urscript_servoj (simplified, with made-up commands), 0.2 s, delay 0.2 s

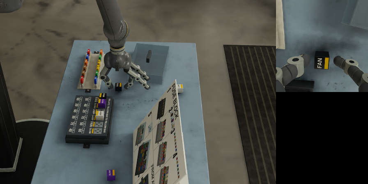R joints 21 62 0 100 -4 21 -25, 542 -184 887, -1 0 -100, 100 -4 -1, 46, tips 0 -35 176, 30 124 157, 0 34 178, -30 124 157. Torso joints 995. Camera 574 -1607 2027, 3 77 -64, 100 -4 0
servoj([0.3592, 1.0859, -0.0071, 1.7486, -0.0734, 0.3618, -0.4317])
rq_move(179)
set_thumb([0.000, -0.035, 0.176])
set_index([0.030, 0.124, 0.157])
set_middle([0.000, 0.034, 0.178])
set_ring([-0.030, 0.124, 0.157])
set_torso([0.995])

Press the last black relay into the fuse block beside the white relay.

servoj([0.3594, 1.0875, -0.0069, 1.7488, -0.0723, 0.3560, -0.4305])
rq_move(207)
set_thumb([0.000, -0.025, 0.176])
set_middle([0.000, 0.024, 0.178])
